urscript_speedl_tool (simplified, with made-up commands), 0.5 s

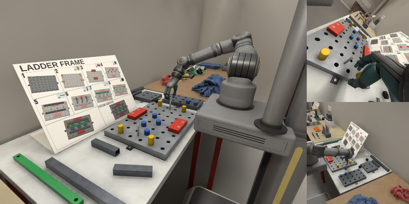R 111 327 900, 0 100 -1, -73 -1 -68, 35, tips 13 15 105, 20 63 105, 5 64 106. Base. Camera 388, 1 37 93, 100 -3 0

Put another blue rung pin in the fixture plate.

speedl(in_tool([0.050, -0.197, 0.007, -0.01, -0.01, 0.34]), a=5)
rq_move(142)
set_thumb([0.000, 0.000, 0.000])
set_index([0.000, 0.000, 0.000])
set_middle([0.000, 0.000, 0.000])
set_base([0.000, 0.000, 0.000])
